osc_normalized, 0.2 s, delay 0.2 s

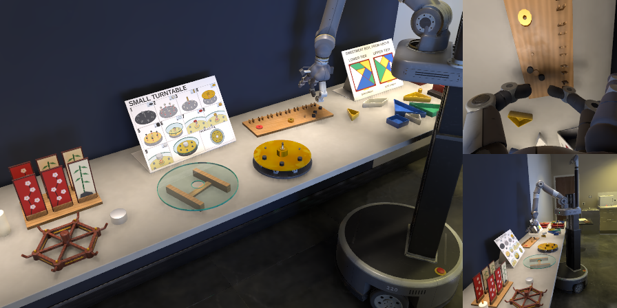R 492 -77 99, 9 2 -100, 60 -80 4, 28, tips 0 -27 157, 30 124 157, 0 24 160, -30 123 159. Base. Camera 79 1804 972, 35 -77 -53, -92 -40 -4

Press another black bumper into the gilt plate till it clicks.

[-0.016, -0.121, -0.130, 0.004, -0.016, -0.166, 0.64, 0.000, 0.000, 0.000, 0.000, 0.000, 0.000, 0.000, 0.000, 0.000, 0.000, 0.000, 0.000, 0.000, 0.000, 0.000]
